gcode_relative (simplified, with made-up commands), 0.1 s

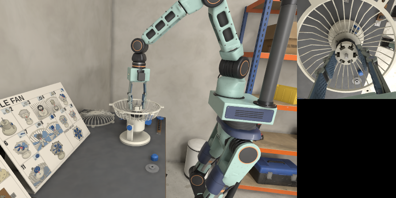R 489 90 184, -1 0 -100, -90 -44 1, 52. Base. Camera 369 941 449, 7 -96 -26, -99 -10 7

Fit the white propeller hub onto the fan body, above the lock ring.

G91 G1 X0.0 Y0.1 Z-1.5 A0.0 B0.0 C0.0 S42.7
